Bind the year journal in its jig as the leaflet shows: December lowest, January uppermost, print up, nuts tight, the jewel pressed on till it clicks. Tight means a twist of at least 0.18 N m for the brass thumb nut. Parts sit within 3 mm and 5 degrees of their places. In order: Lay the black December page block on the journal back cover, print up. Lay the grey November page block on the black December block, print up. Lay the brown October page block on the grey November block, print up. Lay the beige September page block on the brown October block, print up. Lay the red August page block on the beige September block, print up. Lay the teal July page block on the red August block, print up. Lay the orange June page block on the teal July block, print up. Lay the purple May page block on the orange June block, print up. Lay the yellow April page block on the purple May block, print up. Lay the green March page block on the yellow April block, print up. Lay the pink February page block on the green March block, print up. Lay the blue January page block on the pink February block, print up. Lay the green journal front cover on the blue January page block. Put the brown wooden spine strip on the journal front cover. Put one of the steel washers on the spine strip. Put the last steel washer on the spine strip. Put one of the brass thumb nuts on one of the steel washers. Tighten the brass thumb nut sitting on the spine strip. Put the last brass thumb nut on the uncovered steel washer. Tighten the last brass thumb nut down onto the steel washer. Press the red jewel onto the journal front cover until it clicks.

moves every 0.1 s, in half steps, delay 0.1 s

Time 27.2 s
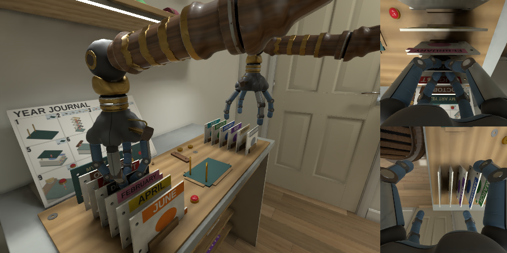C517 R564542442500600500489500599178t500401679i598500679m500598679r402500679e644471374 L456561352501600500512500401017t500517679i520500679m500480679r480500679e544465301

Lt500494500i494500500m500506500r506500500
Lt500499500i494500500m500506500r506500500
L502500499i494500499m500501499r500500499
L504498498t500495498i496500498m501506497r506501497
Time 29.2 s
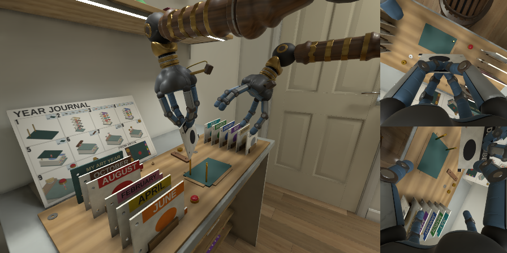C517 R541537419436576492445462575178t500401679i599500679m500599679r401500679e661468354 L498536393529596502556485418004t500511679i511500678m499487679r487498679e547463313

R452498453507464544500 L556492536495452469500
R447504456507468539500 L551494532496454471500r521505487
R453512466503480528500 L540496524497462477500
R464514479500492513500 L529496516500474482500
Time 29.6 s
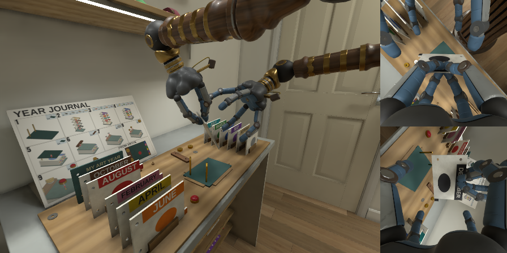C517 R531537410421558479443444559178t500401679i599500679m500599679r401500679e660468356 L509534401545589510574469440004t500511679i511500678m499487679r487498679e547461317

R480510488 L517498507
L506500499501496497500
hold
hold
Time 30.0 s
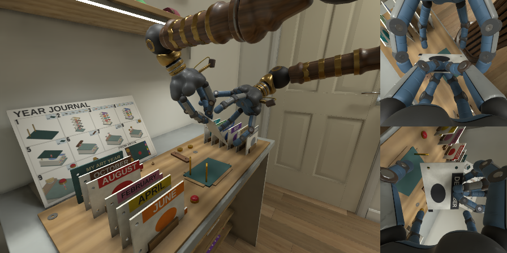C517 R525539407419553476444440557178t500401679i599500679m500599679r401500679e658469359 L513534403550585515578463450004t500511679i511500678m499487679r487499679e548462317

R489508497502500499500t500505500i497500500m500498500r503500500
R478516493504500500500t500507500i495500500m500495500r505500500 Li481498488r521506487
R476518493
R483516493i495500500m500495500r505500500
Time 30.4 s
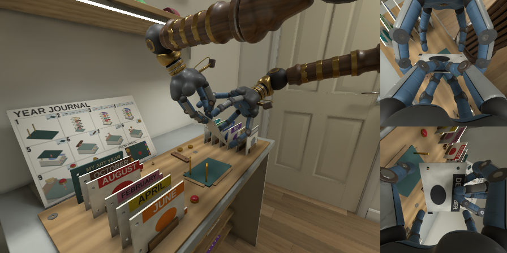C517 R522541406419553477444439556169t500406679i595500679m500595679r405500679e657469360 L513534403550585515578463450004t500511679i511500678m499487679r487499679e548462317

R491506496502502499500i495500500m500495500r505500500
Rt500501500i495500500m500495500r505500500 Lt499485491m504520488r521507487
Rt500502500i495500500m500495500r505500500
Rt500503500i495500500m500495500r505500500
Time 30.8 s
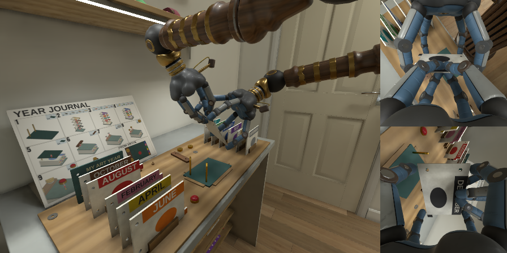C517 R520543406419554478444439556161t500408679i589500679m500590679r411500679e655470361 L513534403550585515578463450004t500511679i511500678m499487679r487499679e548462317

Rt500503500i495500500m500495500r505500500
Rt500504500i495500500m500495500r505500500
Rt500504500i499500500m500501500r501500500
Rt500504500m500501500
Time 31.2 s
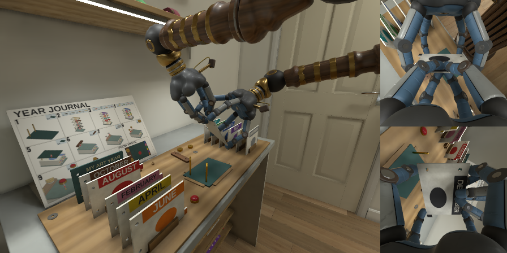C517 R520543406419554478444439556154t500412679i586500679m500586679r414500679e655470361 L513534403550585515578463450004t500511679i511500678m499487679r487499679e548462317

Rt500501500i496500500m500495500r504500500
Rt500503501i490499501m500488501r510500501
Rt500507501i485499501m499484501r514500501
Rt500508501i485499501r514501501
Ri487498500r513503500 Lt499485491m505520488r521508487
hold
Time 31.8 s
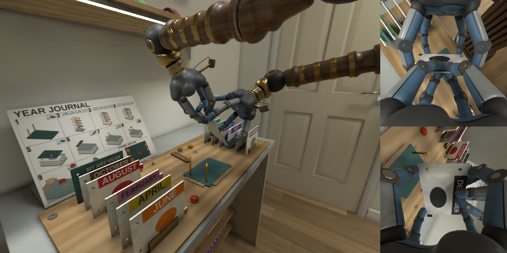C517 R520543406419554478444439556149t500415679i583502679m502583679r417498679e655470361 L513534403550585515578463450004t500511679i511500678m499487679r487499679e548462317

Ri488497500r512504500
Ri488496500m497488500
Lt499488493i485498491m504515491r516504490
L499496498t500496498i495499497m501505497r506502497
L496492497501500502500t500501500i501500500m500499500r499500500
L491476496498500510500t500501500i501500500m500499500r499500500
Rt500507500i488495500m496488500r512505500 L478458489494502519500t500501499i501500499m501499499r499501499
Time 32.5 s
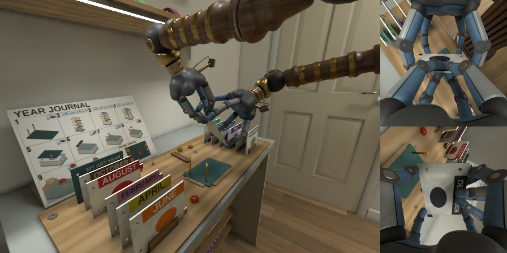C517 R520543406419554478444439556149t500415679i583502679m502583679r417498679e655470361 L512533403549586515578464450008t500513680i513501679m498486679r485498680e548462317

L463454470496514527500t500501499i502500499m501498499r498501499
R502500499 L452460449497530533500t500506500i505500500m500495500r495500500
R498502496498506492500 L446474433499542532500t500511500i511500500m500489500r490500500
R497506495497514481500i488495500m495488500 L444484425500550530500t500511500i511499501m501490500r490501500
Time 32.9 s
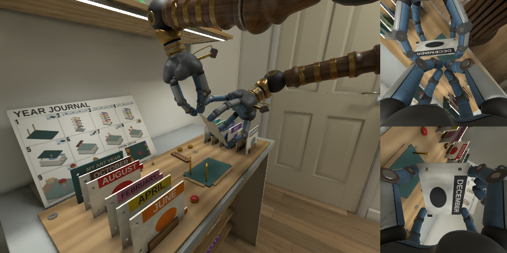C517 R520543406419554478444440557149t500414679i583501679m502583679r417498679e655470361 L503525395531595507576480438015t500517679i517501678m499482679r482499679e550463313

R496512493495524473500 L449498418501554527500
R496518493494530467500 L458508413502554524500
R497518490493532461500e479500495 L471522407501556520500i502500500
R496516493493534461500i488494500m494489500r512506500 L480534404501558515500t500501500
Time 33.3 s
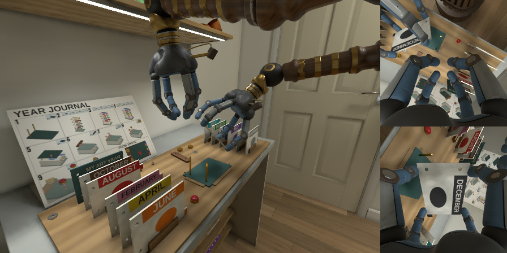C517 R520548405430570489444455570149t500414679i583501679m502583679r417498679e655469360 L491525378514599501549494413032t500526679i526500679m500474678r474500679e553466304

R494520494493536461500 L489546404502558512500
R495522491492534459500 L494550404503558510500
R495520496492534459500 L496548407503556510500
R495520496492534459500 L496544416501550511500
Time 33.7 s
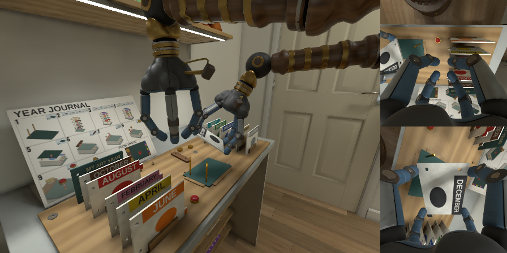C517 R519553404452588499454476586149t500414679i583500679m502583679r417498679e648470363 L488535357505600499507499400033t500527679i527500679m500474679r473500679e561470290

R495522496492534459500 L496534434500538509500
R495522496492534459500 L498522454501526506500
R495520496493532461500i488493500m493489500r512507500 L499510478
R495518496492530464500 L503502494500504500500
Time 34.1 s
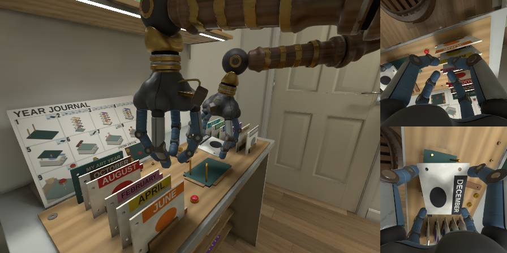C517 R519558403477597503471490595149t500414679i583500679m502583679r417498679e635470379 L487541345500600500482500402033t500527679i527500679m500474679r473500679e569471281

R498512496492522472500 L503498501
R501506497493514483500
R503502496495508491500
hold
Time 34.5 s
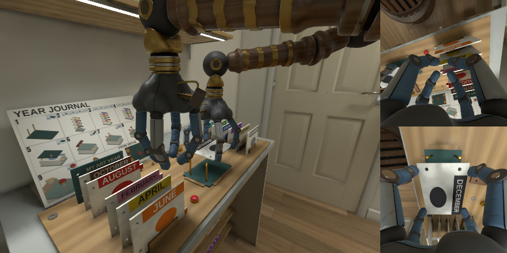C517 R519561403499600501488499599149t500414679i583500679m501583679r417499679e621466390 L487542344500600500480500402033t500527679i527500679m500474679r473500679e570471280

hold
hold
hold
Rm492489500r512508500
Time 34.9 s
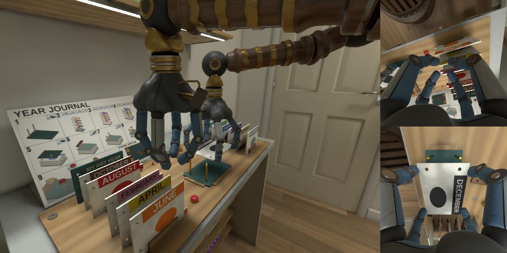C517 R519561402500600500488500599149t500414679i583500679m501583679r417499679e620466391 L487541344500600500480500402033t500527679i527500679m500474679r473500679e570471280

hold
hold
R491500487499500498500
R483504477499502498500
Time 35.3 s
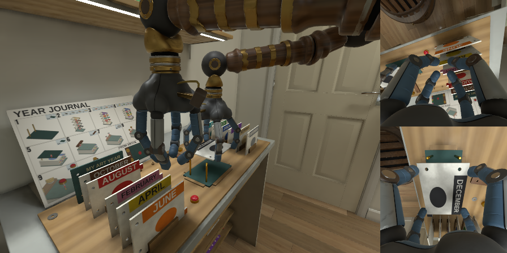C517 R518562402500600500488500599149t500414679i583500679m501583679r417499679e620466391 L487542344500600500480500402033t500527679i527500679m500474679r473500679e570471280

R485508481
R493508490
R498510496
R502512499
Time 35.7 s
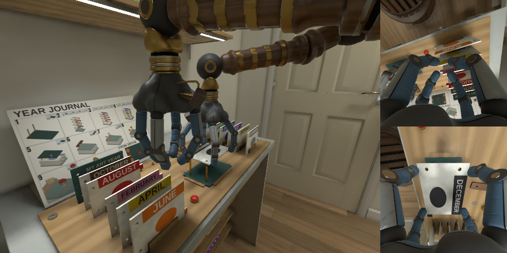C517 R515564399501600500489501599149t500414679i583500679m501583679r417499679e615464393 L487542344500600500480500402033t500527679i527500679m500474679r473500679e570471280

R504520500
R503532501
R503544501
R502552499
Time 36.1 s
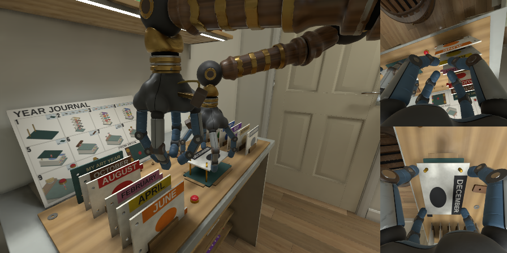C517 R515570399501600500489501599149t500414679i583500679m501583679r417499679e613464393 L487541344500600500480500402033t500527679i527500679m500474679r473500679e570471280

R502550499
R501536502
R504518500
hold
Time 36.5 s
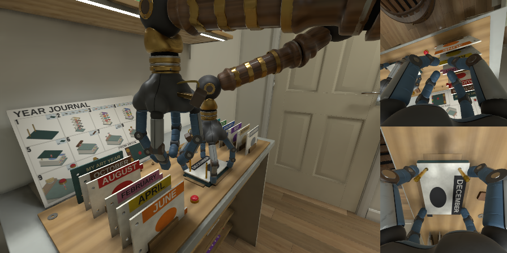C517 R515580399501600500489501599149t500414679i583500679m501583679r417499679e607462394 L487542344500600500480500402033t500527679i527500679m500474679r473500679e570471280

hold
hold
Rt500506500i491496500m496491500r509504500
R500496500t500502500i497498500m498497500r503502500
R500490500t500499500i501500500m500501500r499500500
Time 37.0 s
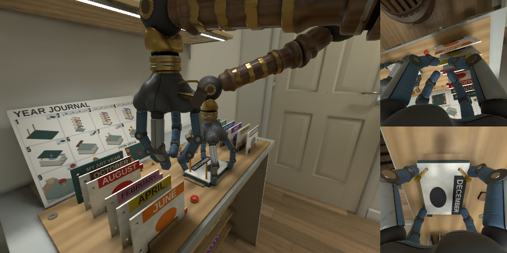C517 R515580399501600499489501599149t500414679i583500679m501583679r417498679e608462394 L487541344500600500480500402033t500527679i527500679m500474679r473500679e570471280

R502482499t500499500i501500500m500501500
R504466500t500498500i502499500m499502500r498501500
R504454500t500498500i502499500m499503500r498501500
R504468500t500495500i506499500m499506500r494501500
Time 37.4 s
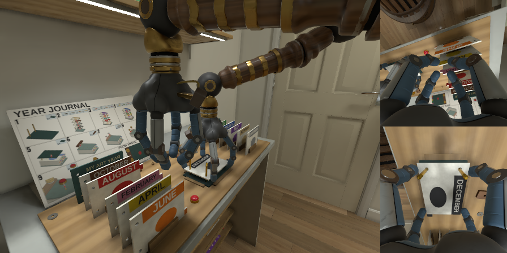C517 R515576399501600499489501599153t500412679i585501679m502585679r415498679e610463393 L487542344500600500480500402033t500527679i527500679m500474679r473500679e570471280

Rt500495500i507500500m499507500r493501500
Ri506500500
R500498500t500499500r497501500
hold
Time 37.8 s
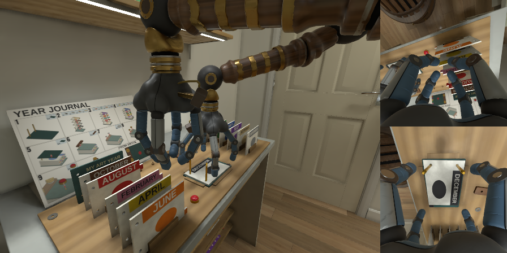C517 R515572399501600499489501599165t500407679i591500679m500591679r408499679e612463393 L487541344500600500480500402033t500527679i527500679m500474679r473500679e570471280

hold
R504482500t500509500i495500500m500494500r506500500 Lt500505500i506500500m500494500r494500500
R504464500t500514500i489500500m500489500r512500500 Lt500511500i511500500m500488500r489500500
R505446502i489500500m500488500r512500500 Lt500515500i516500500m500484500r484500500
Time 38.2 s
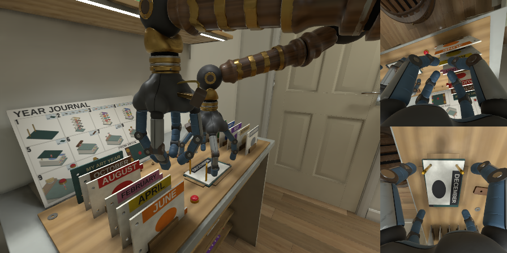C517 R515570399501600499489501599162t500409679i591500679m500591679r409500679e613464393 L487542344500600500480500402036t500528679i528500679m500473678r472500679e570471280

R509432504i489500500m500488500r512500500 Lt500517500i518500500m500482500r482500500
R526434515t500502500i488500500m500488500r512500500 Lt500517499i518500500m500482500r482500500
R545444528t500503500i488500500m500488500r512500500 Lt500517499i518500500m500482500r482500500
R562464539t500506500i488500500m500488500r512500500 Lt500517500i518500500m500482500r482500500
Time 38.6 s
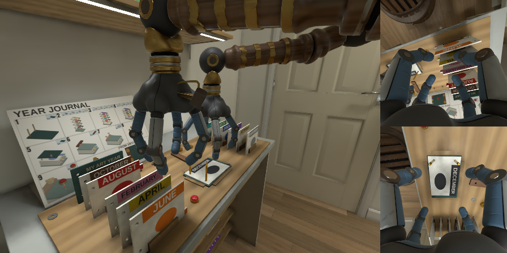C517 R518557400500600499489501599135t500421679i577500679m500575679r425500679e620466390 L487542344500600500480500402077t500549679i548500679m500452678r452500679e570471280

R570480546t500508500i488500500m500488500r512500500 Lt500517500i518500500m500482500r482500500
R574490549t500509500i488500500m500488500r512500500 Lt500517500i518500500m500481500r482500500
R574492549t500511500i488500500m500488500r512500500 Lt500517500i518500500m500481500r482500500
R574492549t500512500i488500500m500488500r512500500 Lt500517500i518500500m500482500r482500500
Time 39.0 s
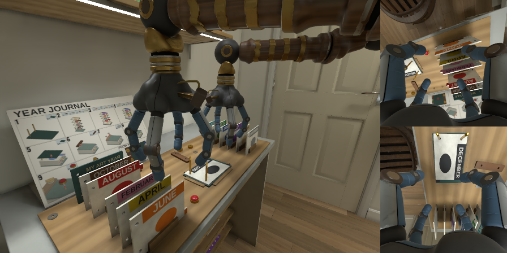C517 R532551410500600499489501599111t500430679i562500679m500561679r439500679e632469383 L487541344500600500480500402122t500571678i570500679m500430679r430500679e570471280

R574492549502500499500t500512500i488500500m500488500r512500500 Lt500516500i518500500m500482500r482500500
R574492549t500512500i487500500m500488500r512500500 Lt500515500i517500500m500483500r483500500
R572494550t500513500i487500500m500488500r512500500
R569498554t500513500i487500500m500488500r513500500 Lt500506500
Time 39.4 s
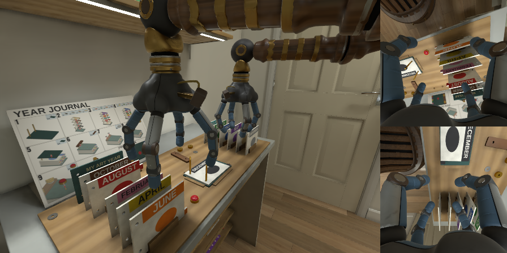C517 R547550421499600499489501599081t500445679i547500679m500546679r454500679e641470374 L487542344500600500480500402167t500593679i593500679m500407679r407500679e570471280

R569504556t500513500i487500500m500488500r513500500 Lt500503500
R563508559502500499500t500513500i487500500m500487500r512500500 Lt500501500
R559512559t500513500i494500500m500494500r506500500
R553514556i498500499r502500499
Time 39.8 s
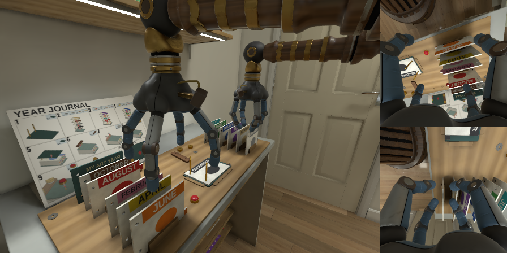C517 R562550433500600499489501599049t500462679i531500680m500531679r469500679e645470370 L487541344500600500480500402178t500599679i598500679m500401679r402500679e570471280

R545514551t500506497i489500495m500489495r511500495
R532510539t500503500i497500500m500497500r502500500
R522506524t500505498i494500498m500494497r505500498
R513502511t500511495i488500493m500488493r512500493
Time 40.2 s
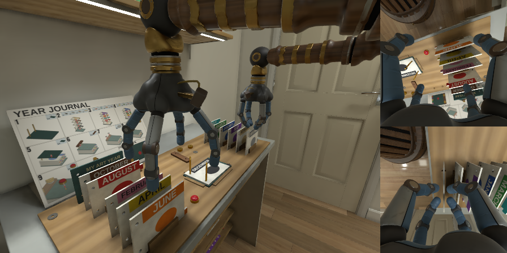C517 R571553444500600499489501599031t500472678i523500677m500523677r477500677e645471371 L487541344500600500480500402178t500599679i598500679m500401679r402500679e570471280

Rt500499500i501500500m500501500r499500500
Rt500496503i507500504m500507504r494500504
hold
R499502498t500500501i502500502m500502502r498500502
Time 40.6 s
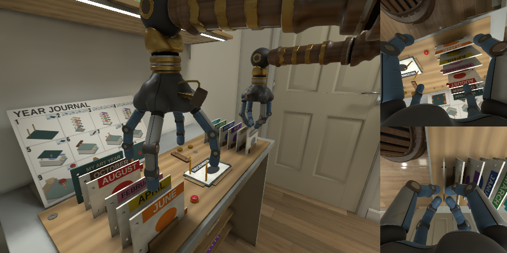C517 R573554446500600500489500599027t500475678i522500677m500522677r478500677e645471372 L487541344500600500480500402178t500599679i598500679m500401679r402500679e570471280

R499514498t500505500i496500500m500496500r504500500
R500526500t500505500i495500500m500495500
R502530499501498502500t500505500i495500500m500495500r505500500
R501528497t500505500i495500500m500496500r505500500
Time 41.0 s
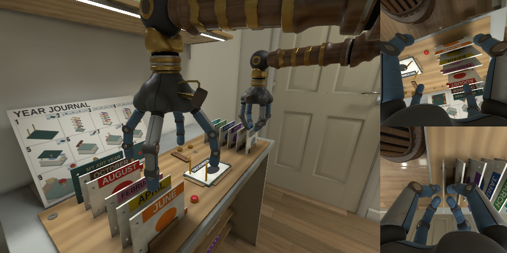C517 R572557446500600500489500599025t500477679i522500679m500522679r478500679e644471372 L487541344500600500480500402178t500599679i598500679m500401679r402500679e570471280

R501516497t500505500i495500500m500495500r505500500
R502504499t500505500i494500500m500495500r505500500
R502500499t500505500i494500500m500495500r505500500
Rt500505500i494500500m500495500r505500500 L504500498499500503500
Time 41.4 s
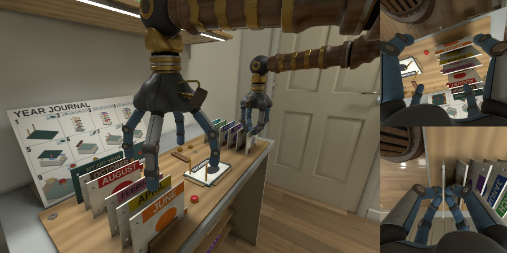C517 R572561446500600500488500599014t500484679i517500679m500517679r483500679e644471373 L487541344500600500480500402178t500599679i598500679m500401679r402500679e570471280

Rt500500499i499500499m500494500r506500500 L511500503499506512500
R502498499t500504498i493499496m500494497r505501497 L520500512500514521500
R504480498t500509494i486499491m499487491r512501491 L528500514499520528500
R499460494t500514492i479499487m499481487r518502487 L532500517499524532500
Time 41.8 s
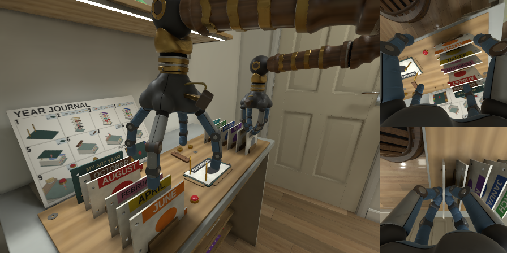C517 R572561446500600500488500599008t500485679i514501679m501513680r487499680e644471373 L489542345492600500475498403178t500599679i598500679m500401679r402500679e573471277

R483452477t500514492i479499487r519501488 L534500516500524534500e536494444
R467456454i480498488m499482488 L534500516501524536500
R452466435t500512493r518502489e494500489 L532502517501524536500
R441476423e491500491 L530504518498524535500
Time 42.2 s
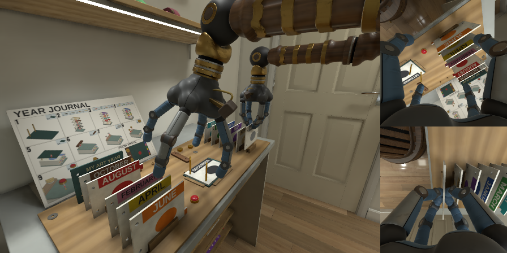C517 R569552441499600500488500599005t500488678i512501678m501512678r488499678e645471370 L495542349468595502460489409178t500599679i598500679m500401679r402500679e581469266

R439480419 L529504516498524535500
R437480420 L531504515501526536500
R434480424499500498500 L534502518501526536500
R429480431499498498500 L537502519500526538500
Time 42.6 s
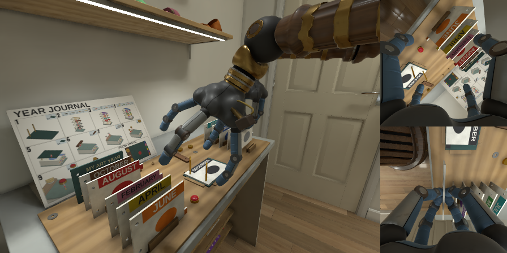C517 R555547424500600501488499599005t500488678i512501678m501512678r488499678e644471369 L500542353446583510448476418178t500599679i598500679m500401679r402500679e586467256

R416480454495496496500 L539504522500530543500
R406478478492496493500i481496488 L544506527499532546500
R402478496491494491500 L546506535499532546500
R404478504490494490500 L548506538499532544500
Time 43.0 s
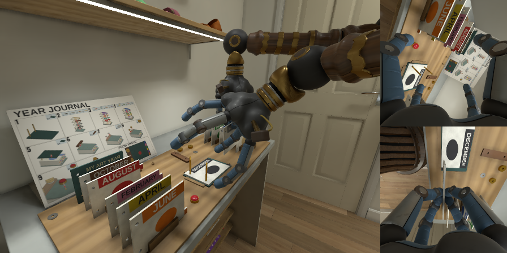C517 R537543413504600499486502599005t500488678i512501678m501512678r488499678e633470383 L507542359426564523442458431178t500599679i598500679m500401679r402500679e588465248

R407474495487494489500 L553506549500532543500
R410470476486492487500 L558504562501530540500
R423468453486490487500 L558502575501522531500
R442466438486490487500i481496488m498482488r517503489 L551498582501516522500
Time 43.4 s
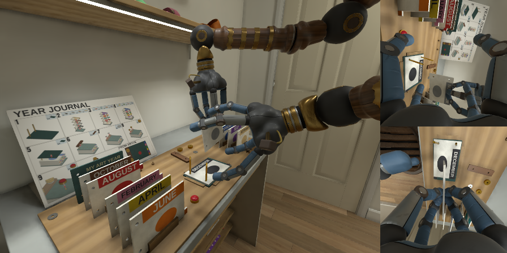C517 R517539411515599492482510598005t500488678i512501678m501512678r488499678e609461401 L518543371418539541443439445178t500599679i598500679m500401679r402500679e584466250

R462472441489492488500 L520494576500510513500
R475478457491496491500 L483488561
R488488477494498497500 L465488546500502500500
L467488531
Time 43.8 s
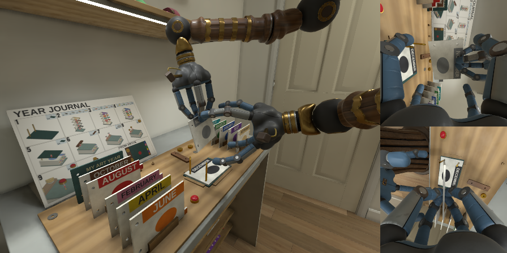C517 R507533399525596487478519596005t500488678i512501678m501512678r488499678e593453403 L522541387417529548447432449178t500599679i598500679m500401679r402500679e580469264

R504498498 L482492517
Ri481495488r517504489 L494496506
hold
hold
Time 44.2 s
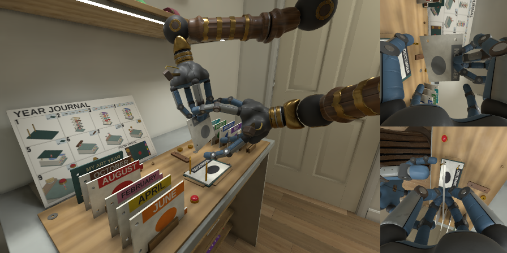C517 R506532398525596485477520595005t500488678i512501678m501512678r488499678e592452403 L517540392417529548447432449178t500599679i598500679m500401679r402500679e579470267

L489504506502500499500t500498500i499500500m500502500r501500500
L476512515505500497500t500494500i496500500m500505500r504500500
L473514517504500495500
L477510512504500495500i496500500m500505500r504500500
